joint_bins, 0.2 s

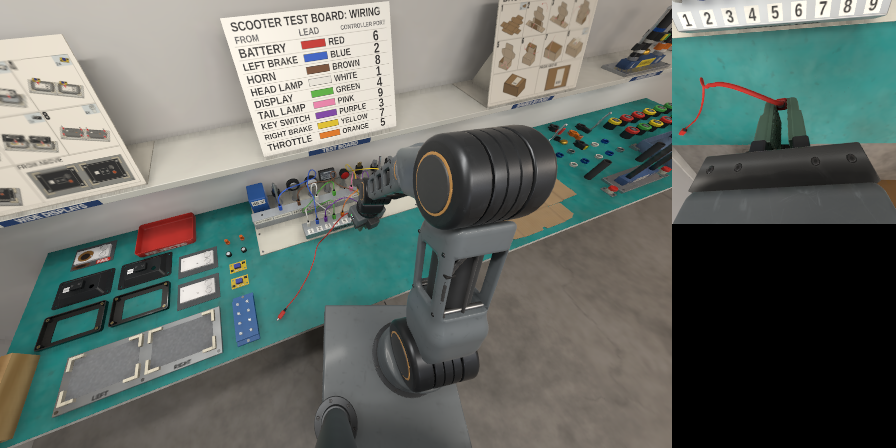R joints -11 17 127 8 26 -23, 434 83 957, 15 9 -98, 46 -89 -1, 12. Torso joints 543. Base. Head 0 55. Camera 12 166 1559, 57 0 -82, 0 -100 0

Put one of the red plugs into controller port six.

142 145 119 196 101 47 0 128 128 128 128 128 128
